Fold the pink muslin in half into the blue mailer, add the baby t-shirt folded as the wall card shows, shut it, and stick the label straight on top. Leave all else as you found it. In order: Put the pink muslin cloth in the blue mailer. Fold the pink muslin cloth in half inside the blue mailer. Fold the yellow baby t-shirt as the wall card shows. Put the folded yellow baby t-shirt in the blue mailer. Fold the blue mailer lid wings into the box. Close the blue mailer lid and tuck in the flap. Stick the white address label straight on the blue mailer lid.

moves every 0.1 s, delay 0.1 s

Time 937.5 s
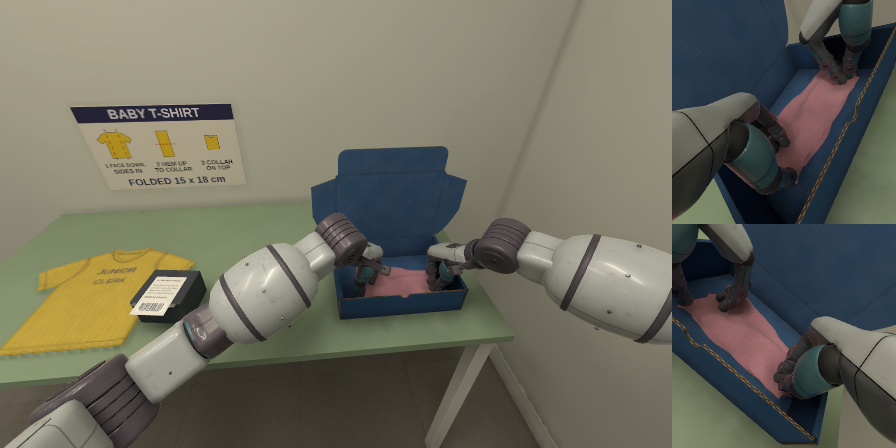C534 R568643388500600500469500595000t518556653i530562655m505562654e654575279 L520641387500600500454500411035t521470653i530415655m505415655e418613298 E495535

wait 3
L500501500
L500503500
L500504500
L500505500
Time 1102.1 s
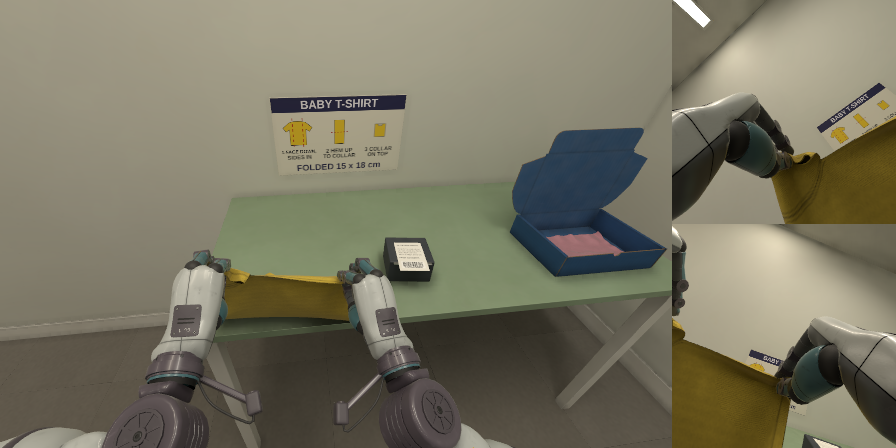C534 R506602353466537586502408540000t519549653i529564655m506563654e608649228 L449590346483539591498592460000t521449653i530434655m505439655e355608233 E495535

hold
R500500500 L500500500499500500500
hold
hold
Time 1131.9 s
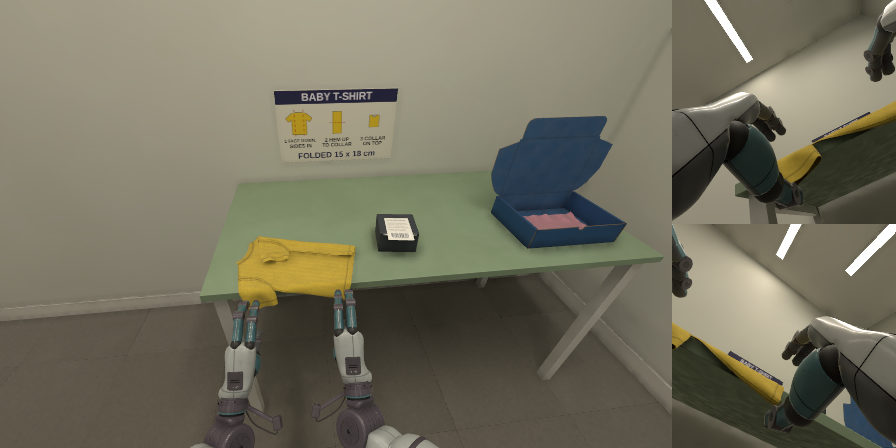C534 R504654375491503600499400503087t521504653i530612655m505612654e588654241 L448656369498503600500600497090t521497653i530387655m506387654e387640228 E495535

R499499511 L499500510
R499499513 L499500512
R499498515 L498500515
R499499516 L498499516
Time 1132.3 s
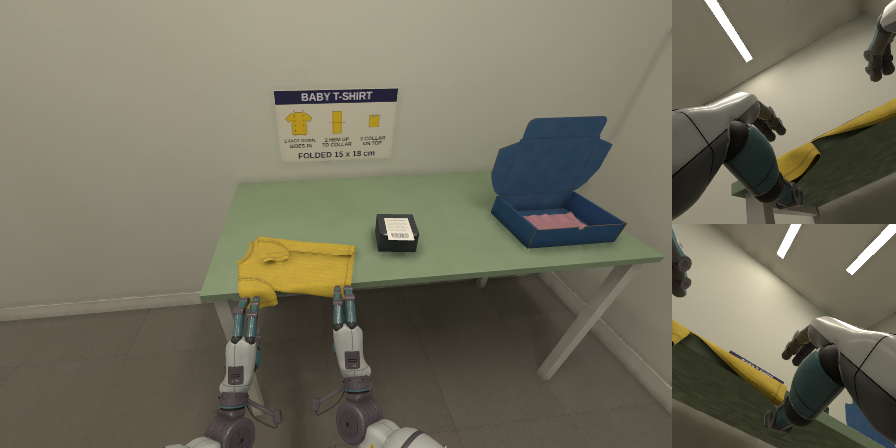C534 R504653380491503600499400503087t521504653i530612655m505612654e586654244 L448656373498503600500600497090t521497653i530387655m506387654e388640231 E495535

R499499517 L497499517
R499499517 L497500517
R498499516 L497500518
R499499516 L498499518
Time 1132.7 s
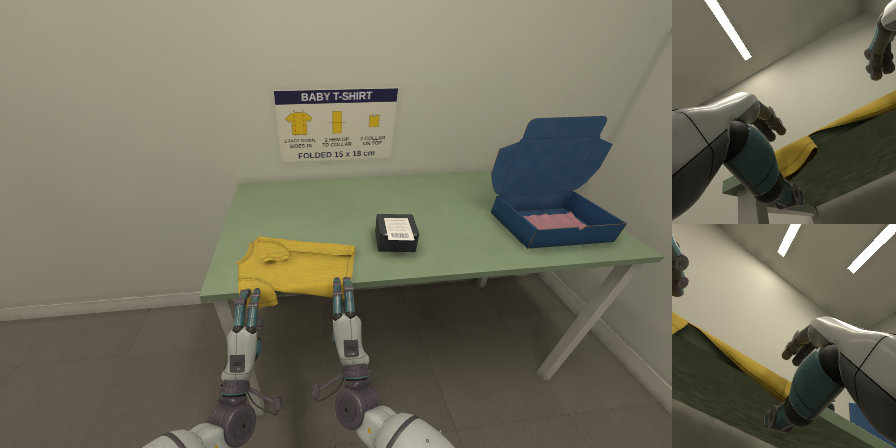C534 R503652387491503600499400503087t521504653i530612655m505612654e583653250 L447656380498503600500600497090t521497653i530387655m506387654e390640237 E495535

R499499514 L498499515
R499498512 L498498513
R499497507 L498497509
R499495505 L499496506
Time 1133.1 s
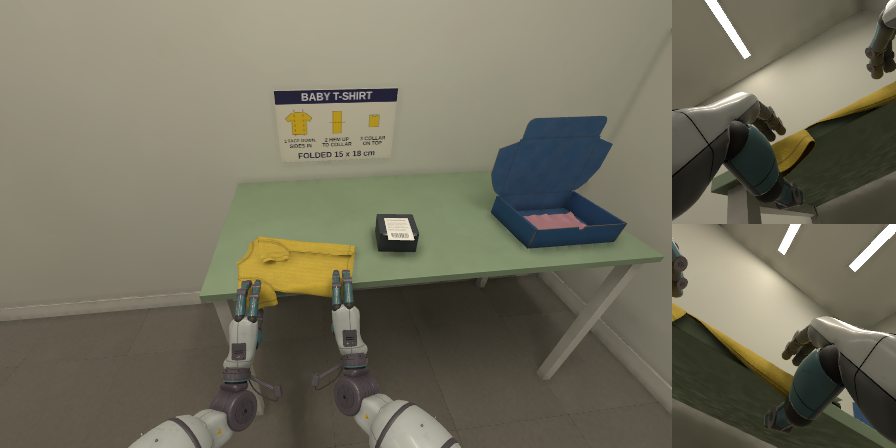C534 R503652393491503600499400503087t521504653i530611655m505612654e582652254 L446655386498503600500600497090t521497653i530387655m506387654e391639241 E495535

L500496503
R500498501
hold
hold
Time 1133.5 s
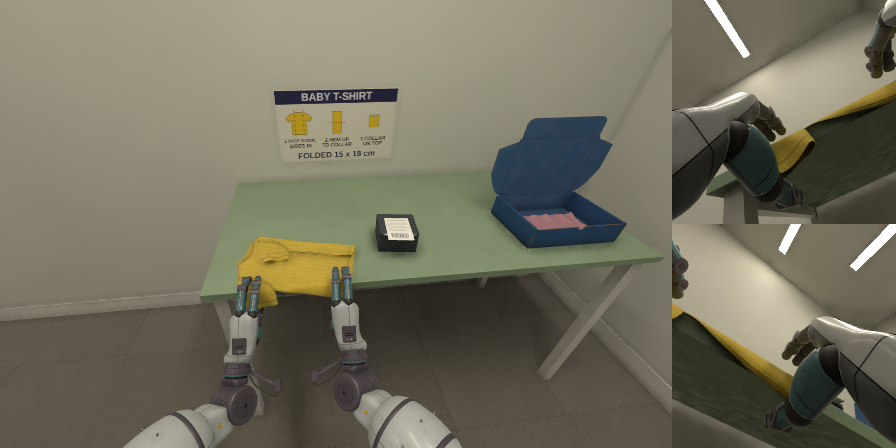C534 R503651394491503600499400503087t521504653i530612655m505612654e582652254 L446654387498503600500600497090t521497653i530387655m506387654e391639241 E495535

R500499500t500503500i500497500m500496500 L500499498t500497500i500503500m500504500
R501498499t500506500i500494500m500493500 L500499497t500493500i500507500m500507500
R501498497t500509500i500491500m500490500 L500498495500500501500t500490500i500510500m500510500
R501499496500501501500t500511500i500490500m500490500 L500497494t500489500i500511500m500510500
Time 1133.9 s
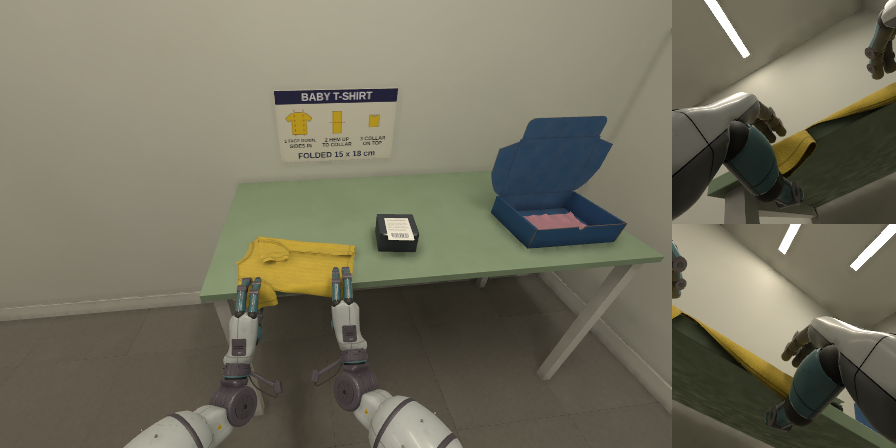C534 R503650393491503600499400503076t521510653i530606655m505605655e582652254 L446653386498503600500600497077t521491653i530394655m506394654e391639240 E495535

R501499494t500510500i500495500m500495500 L500497493t500490500i500510500m500506500
R500499492t500503500i500495500m500495500 L500498492t500497500i500505500m500505500
R501500492t500502500i500496500m500496500 L501498491t500498500i500504500m500504500
R501500492i500498500m500499500 L501497491t500498500i500502500
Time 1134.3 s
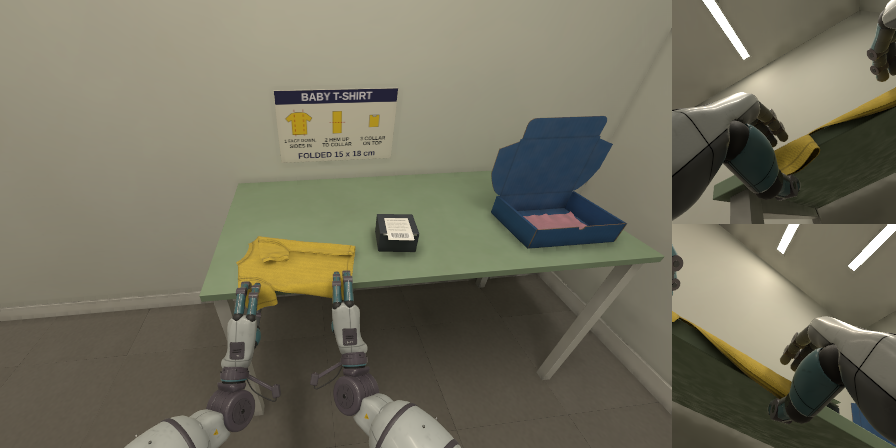C534 R503650390492504600500400504060t521517653i530598655m506598655e583653251 L446652383498504600499600496061t521483653i530403655m506402655e389639238 E495535

R501498493t501511499i500493499m500496499 L500496492i500503500m500501500
R500497494t500501500i500499500m500499500 L499495493t501488499i500509499m500504499
R501496495t500505500i500495500m500497500 L500494493t500499500i500499500m500501500
R501496494t500496500i500502500m500501500e502502492 L500495493t500501500i500497500
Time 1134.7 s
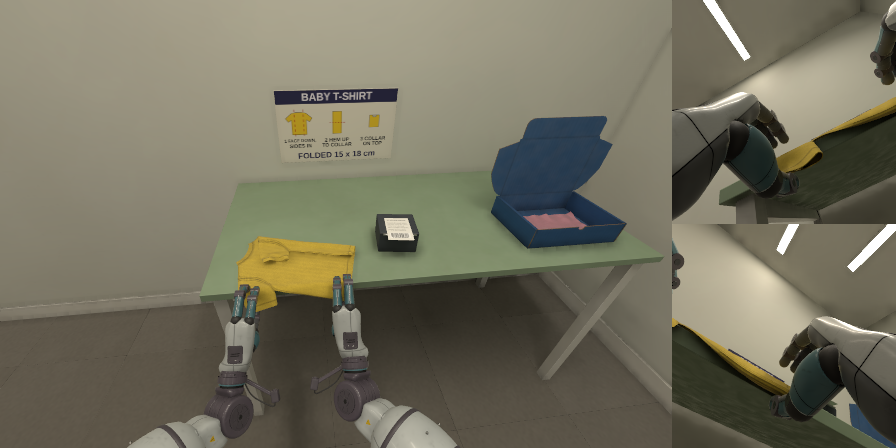C534 R504649388492503600500400504053t521522653i530594655m506595654e584653249 L446650380498504600500600496049t522476653i530409654m506405654e387638235 E495535

R501495495t500498500m500501500e501502493 L500494494
R500495496e501501495 L499493495
R500494497 L499492496
R500495497 L499494497
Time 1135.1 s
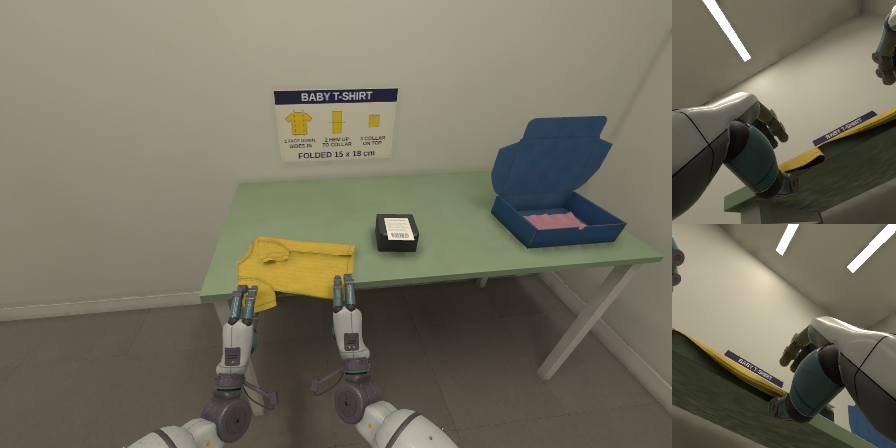C534 R504647386492503600500400503055t521520653i530596654m506596654e585654247 L446648377498503600500600497056t521480653i530404655m506404654e385638233 E495535

R500496498 L499495498
L499496499
R500499500
hold
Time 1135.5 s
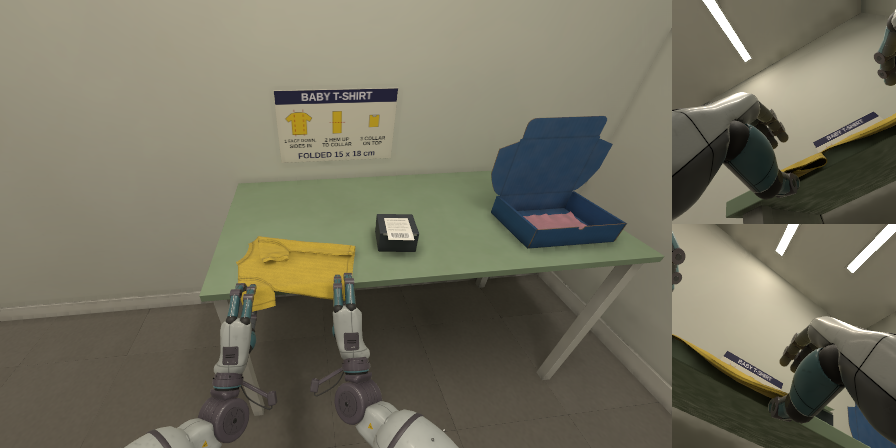C534 R504645385492503600500400503055t521520653i530596654m506596654e585654246 L445646377498503600499600497056t521480653i530404655m506404654e384637232 E495535

hold
Rt500504500i500497500m500497500 Lt500496500i500503500m500504500
Rt500505500i500495500m500495500 L500500499t500495500i500505500m500505500
Rt500505500 Lt500495500m500505500
Rt500504500i500496500m500495500 Lt500496500i500505500m500505500
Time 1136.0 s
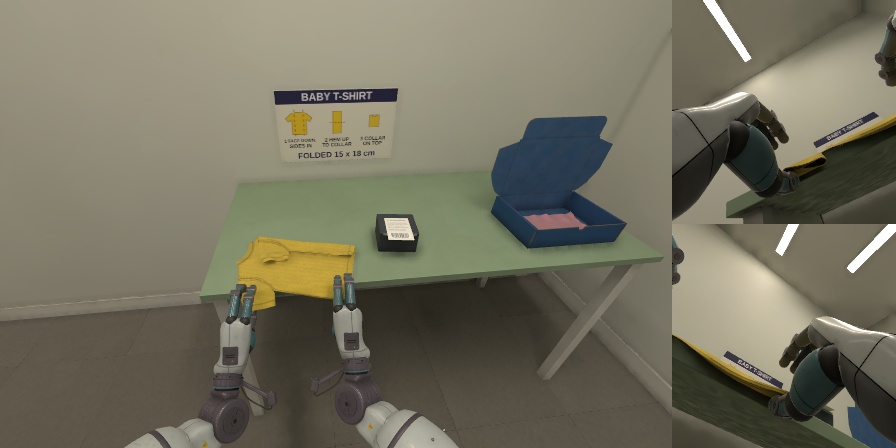C534 R504645385492503600500400503047t521524653i530592654m506592654e585654246 L445646377498503600499600497047t521476653i530408655m506409654e384637232 E495535

Rt500504500i500496500m500495500 Lt500496500i500505500m500505500
Rt500504500i500496500m500495500 Lt500496500i500505500m500505500
Rt500504500i500496500m500495500 Lt500496500i500505500m500505500
Rt500504500i500496500m500495500 Lt500496500i500505500m500505500
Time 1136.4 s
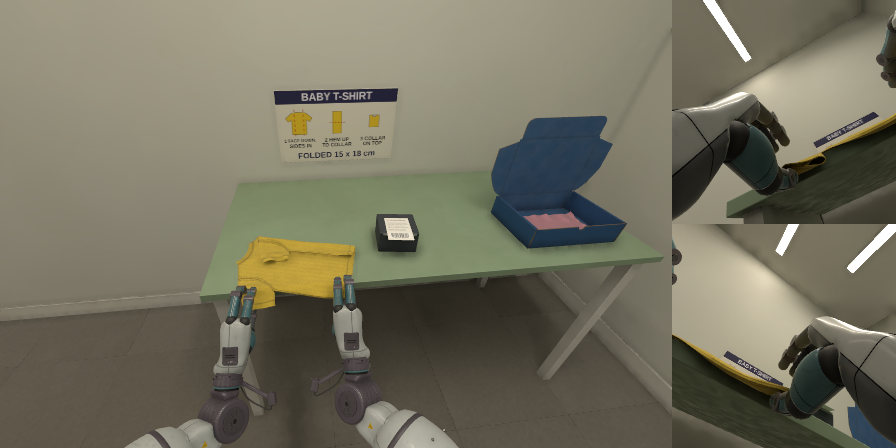C534 R504645385492503600500400503037t522529653i530587654m506586654e585654246 L445646377498503600499600497037t522471653i530414655m506415654e384637232 E495535

Rt500504500i500496500m500495500 Lt500496500i500505500m500505500
Rt500505500i500496500m500495500 Lt500495500i500505500m500505500
Rt500505500i500496500m500495500 Lt500495500i500505500m500505500
Rt500505500i500496500m500495500 Lt500495500i500505500m500505500
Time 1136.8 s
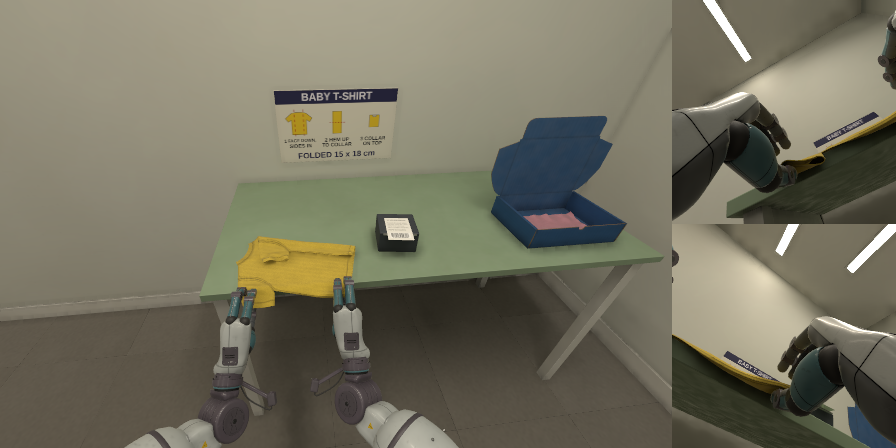C534 R504645385492503600500400503026t522534653i530582654m506579654e585654246 L445646377498503600499600497025t522466653i530420655m506421655e384637232 E495535

Rt500505500i500496500m500495500 Lt500495500i500505500m500505500
Rt499505500i500496500m500495500 Lt500495500i500505500m500505500
Rt499505500i500496500m500495500 Lt500495500i500505500m500505500
Rt500505500i500496500m500495500 Lt499495500i500505500m500505500
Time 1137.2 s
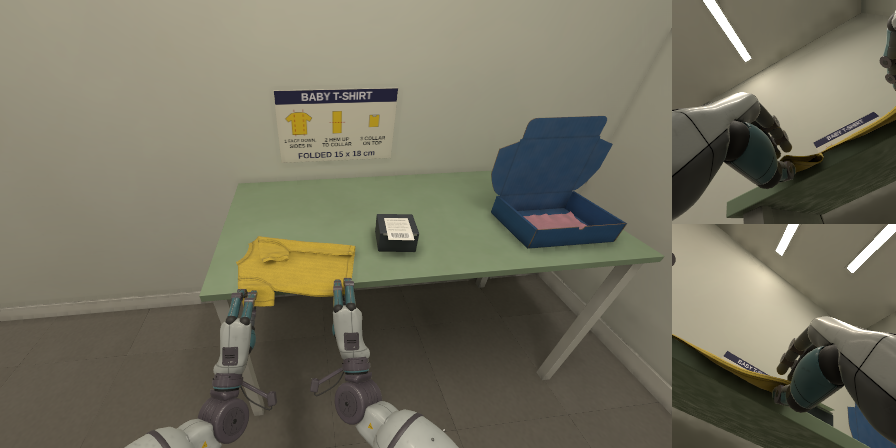C534 R504645385492503600500400503015t521540653i530577654m506573654e585654246 L445646377498503600499600497013t522460653i530427655m506427655e384637232 E495535

Rt500505500i500496500m500495500 Lt499495500i500505500m500505500
Rt500505500i500496500m500495500 Lt500495500i500506500m500505500
Rt500505500i500496500m500495500 Lt500494500i500506500m500505500
Rt500505500i500495500m500495500 Lt500494500i500506500m500505500
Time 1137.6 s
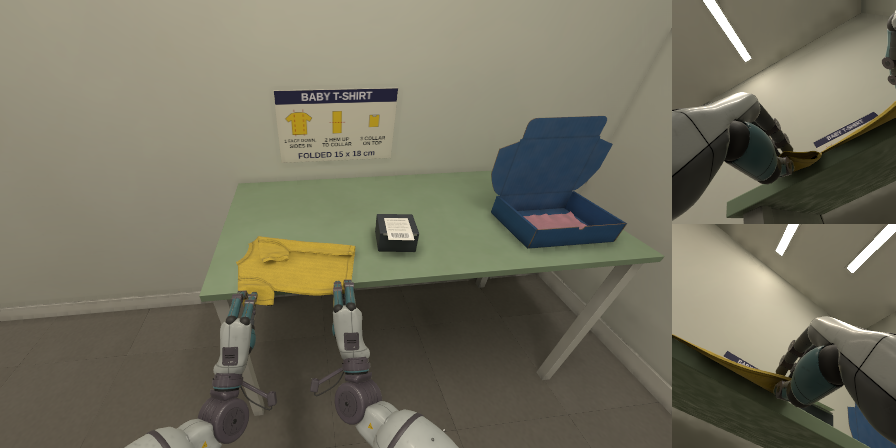C534 R504645385492503600500400503003t521546654i530572654m506567655e585654246 L445646377498503600499600497000t521454654i530433655m506434655e384637232 E495535

Rt500505500i500495500m500495500 Lt500494500i500506500m500506500
Rt500505500i500495500m500495500 Lt500493500i500506499
Rt500506500i500495500 Lt500492499i500505499m500501500
Rt500507499i500494500 Lt501483495i499512496m500505497
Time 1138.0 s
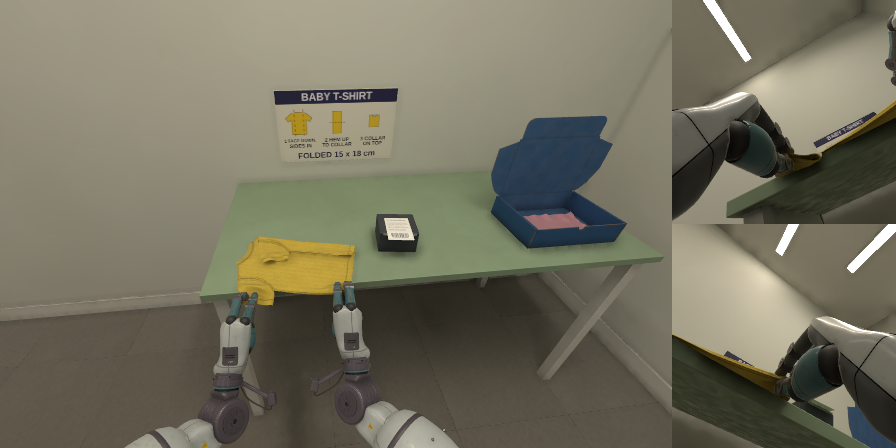C534 R504645385492503600500400503000t522548654i530568655m505563655e585654246 L445646377498503600499600497000t521453655i530435656m506438656e384637232 E495535

Rt500504499i500493499 Lt503472489i498520492m501510495
Rt501511496i499493497m501495497 Lt504463484i498525489m501512493
Rt502523492i499486494m501492496
Rt504534486i499479491m501489494
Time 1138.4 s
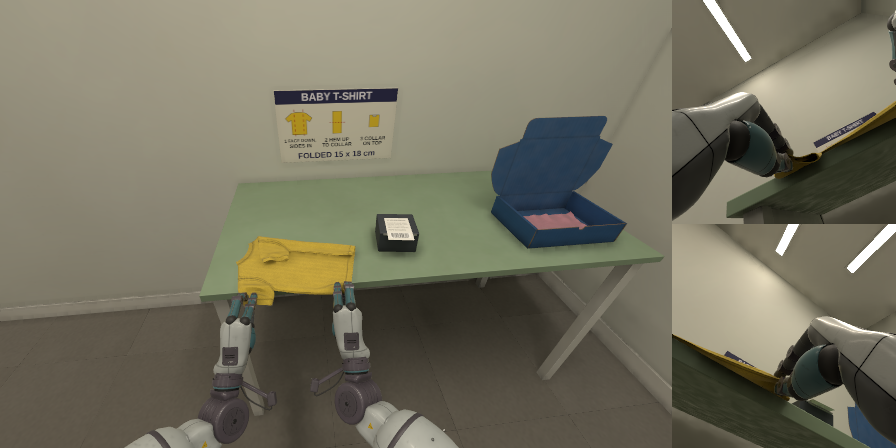C534 R504645385492503600500400503000t521549654i530566656m506563655e585654246 L445646377498503600499600497000t520452655i529436655m504439654e384637232 E495535

Rt504536485i499477490m501487494 Lt505464484
R500500499i495479490
R500501499i492482491m502488493 L500500499
R500501499500499499500i498478490 L500501499500499499500
